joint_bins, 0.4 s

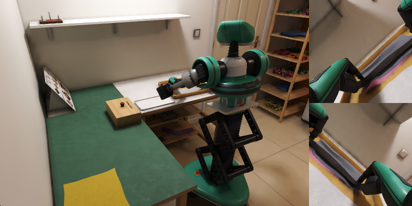R joints 37 38 -55 101 -19 -46 68, 609 -117 35, 57 1 -82, 81 14 57, 0, tips 12 40 125, 17 48 125, 7 45 63, -10 43 56, -22 42 51. L joints 52 39 -73 99 -18 -53 80, 616 99 36, 57 2 -82, -81 13 -57, 0, tips 12 -38 125, 17 -49 125, 6 -45 63, -11 -43 56, -22 -42 51. Torso joints 245. Base. Camera -952 1008 815, 80 -37 -47, -42 -91 0

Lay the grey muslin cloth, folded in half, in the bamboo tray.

130 129 127 130 133 125 124 1 127 107 134 124 151 134 128 127 135 128 126 133 128 127 132 129 129 128 129 134 127 125 0 126 148 134 124 106 135 128 129 134 128 129 133 128 130 131 128 128 128 128
